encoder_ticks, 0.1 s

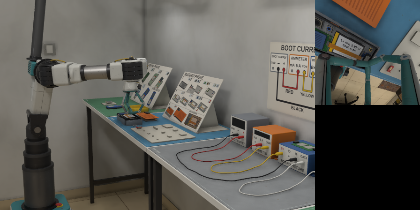R joints 103 36 -93 104 -90 98 -22, 499 -116 37, 0 -17 -99, -1 -99 17, 0, tips 0 -2 164, 4 3 166, -4 3 166. Torso joints 244. Base. Camera -232 -2102 518, 40 90 -19, 91 -41 0
3216,2461,990,3227,1021,3164,1795,0,0,-2,164,4,3,166,-4,3,166,244,0,0,2048

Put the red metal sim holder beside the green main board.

3221,2460,994,3224,1027,3170,1795,16,0,9,157,-13,-7,155,12,-7,156,244,0,0,2048
